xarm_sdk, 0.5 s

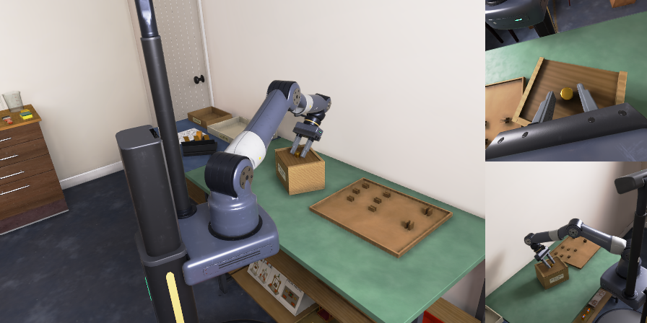R 472 317 137, -62 -20 -76, -31 95 0, 45. Base. Camera -238 -882 782, 33 84 -43, 91 -40 -9
arm.set_servo_cartesian([472.4, 316.8, 136.8, 179.7, -40.6, -161.8])
arm.set_gripper_position(346)
base.move(0.0, 0.0, 0.0)

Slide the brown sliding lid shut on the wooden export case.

arm.set_servo_cartesian([465.0, 319.1, 203.5, 179.8, -33.8, -161.9])
